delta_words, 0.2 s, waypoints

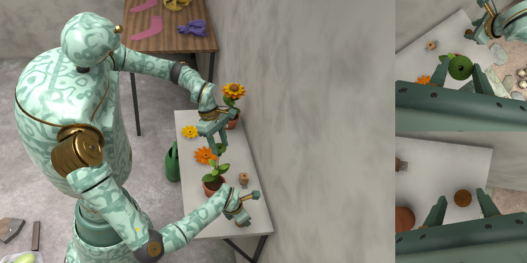R 216 1083 637, 39 90 21, 48 0 -88, 58. L 117 854 770, 33 90 -30, -66 -1 -75, 45. Base. Camera 1131, 3 71 70, 100 -5 0

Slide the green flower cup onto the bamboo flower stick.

R right 0 L right 1 down 12 tipaway 0 close 6 B500500500
